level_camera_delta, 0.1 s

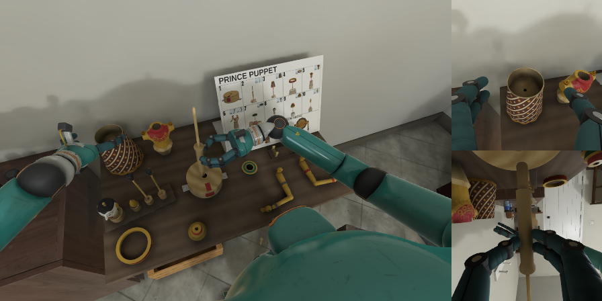R -49 531 345, -92 16 -35, 35 0 -94, 15, tips 0 -17 145, 12 14 146, -12 15 147. L -358 509 382, -8 54 84, 100 0 9, 116, tips 0 67 146, 12 -66 147, -12 -66 147. Base. Camera 709, 2 82 57, 100 -3 0

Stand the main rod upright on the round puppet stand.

R503507501500500500485t500513495i500490496m500488496 Lt500499500i500501500m500500500 B500500500
